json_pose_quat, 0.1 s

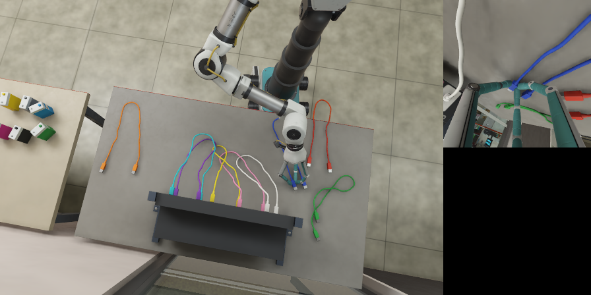R 601 -38 14, 56 19 -81, -36 93 -3, 7, tips 0 -19 199, 5 3 198, -5 2 197. Base. Camera 713 -331 1218, -20 -1 -98, -3 100 0
{"arm": {"position": [0.601, -0.038, 0.014], "rotation": [0.306, -0.181, 0.934, 0.044], "gripper": 0.007, "thumb": [0.000, -0.019, 0.199], "index": [0.005, 0.003, 0.198], "middle": [-0.005, 0.002, 0.197]}, "base": [0.000, 0.000, 0.000]}

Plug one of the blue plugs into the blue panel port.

{"arm": {"position": [0.588, -0.044, 0.043], "rotation": [0.306, -0.173, 0.935, 0.042], "gripper": 0.008, "thumb": [0.000, 0.002, 0.192], "index": [-0.006, -0.013, 0.191], "middle": [0.005, -0.015, 0.190]}}
